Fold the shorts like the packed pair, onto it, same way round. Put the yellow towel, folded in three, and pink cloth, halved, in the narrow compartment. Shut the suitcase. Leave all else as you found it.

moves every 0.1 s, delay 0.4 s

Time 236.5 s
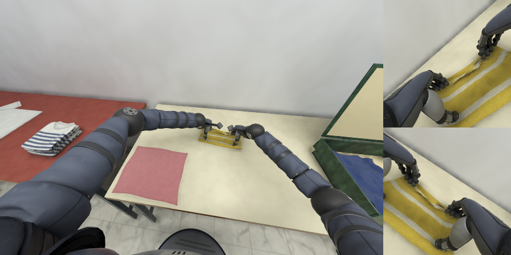C545 R563649378487599506513496599069t515503624i521586625m504586625r488586622l473587609e600602277 L525649389510600501465504406066t515496624i521415625m504415625r488414622l473412610e449569326 E510545

Rt500503499m500493500r500492500l500492500 Li500508499m500506499r500503500l500502499
Rt500499500i500497500r500492500l500493500 Lt500491499i500506500m500506500r500506500l500506500
Ri500497500m500496500r500493500l500494500 Li500505500m500506500r500508500l500508500
Ri500498500 Lt500501500m500505500r500508500l500507500
Rt499498501m500498501r500497500l500497500 Lt500501500m500504500r500506500l500506500
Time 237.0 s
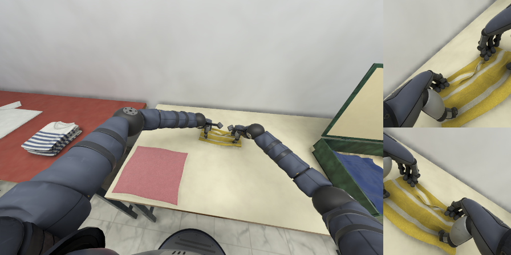C545 R563649378487599506513496599040t516522624i521575625m504580624r488578622l472580609e601601277 L525649389510600501465504406051t515485624i521421625m504418625r488420622l473418610e449569326 E510545

R500500500r500498500l500498500 Lt499502500r500504500
Rm500498500r500498500l500498500 Lt499502501r500503500
Ri500499500r500498500l500498500 Lm500501500l500501500
Rm500498500r500498500 Lt500502501l500501500
Lm500501500r500501500
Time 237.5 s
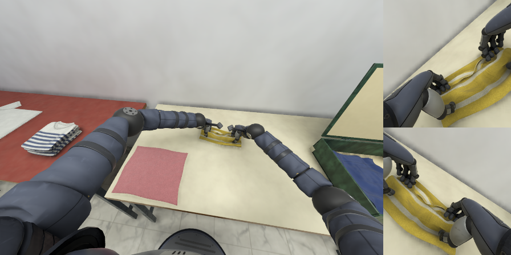C545 R563649378487599506513495599036t516522624i521571625m504573625r488569622l472571609e601601277 L524649389510600501465505406034t516476623i521428625m504426625r488429622l473428609e449569326 E510545

Rl500499500 Lm500501500r500501500l500502500
Rt499500500i500499500r500499500
Ri500500501r500501500 Ll499500500
R500501501t500494501i500506501m500506501r500508501l500507501 L500501501t499507501i500495501m500495501r500493500l500494501
R501501502499500500500t500495500m500506500r500511500l500510500 L501501502i500494501m500494501r500490500l500489500
R501501503t500486500i500515500m500515500r500514500l499520500 L501501503499500500500t499515500i500485500m500485500r500484500l499480499
R500501503t499497500i500504500m500504500r500507499l500507499 L501502503t500506500i500496500m500496500r500493500l500492499
R500501503t499489500i500509500m500511500r500511499l501510499 L501502502t500513499i500491499m500491499r500489499l501490499
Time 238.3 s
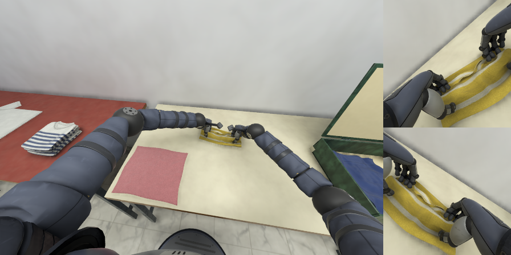C545 R563649378487599506513495599035t515521624i521571626m504571625r488566622l472568609e601601277 L524649389510600501465505406035t516478624i521428625m504428625r488433622l472431610e449569326 E510545

R500501503t500494500i500502500m500505500r500506500l501502499 L501501502t500507499i500498500m500498500r500496499l501498500
R500501503t500485499i500511499m500515499r500513500l500509498 L502501503t500516499i500489500m500489500r500488500l500491497
R500501503t500491499i500504499m500508499r500505500l500503499 L502501503t500509499i500496500m500496500r500496500l500498499
R500501503t500484498i500511499m501514499r500511500l499510496 L501501502t500514499i500491500m500491500r500491500l500493497
R500500502i500507500m500505500r500506500 L500501502i500495500r500495500l499493497
